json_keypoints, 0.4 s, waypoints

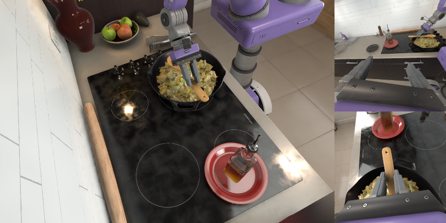R 230 -480 112, 66 1 -75, 1 -100 0, 23. L 434 79 323, 18 -91 -38, -94 -5 -33, 94. Camera 657 -731 670, -52 17 -84, 40 91 -7
{"right": {"points": [151.1, -480.6, 201.7, 230.2, -458.3, 111.7, 230.6, -501.6, 111.7]}, "left": {"points": [411.6, 187.9, 368.3, 379.9, 76.3, 303.5, 487.2, 81.9, 341.6]}}

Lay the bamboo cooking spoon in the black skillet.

{"right": {"points": [155.2, -458.4, 163.8, 234.9, -448.1, 74.2, 235.1, -468.1, 74.2]}, "left": {"points": [411.7, 187.3, 368.3, 380.0, 75.8, 303.4, 487.3, 81.4, 341.5]}}
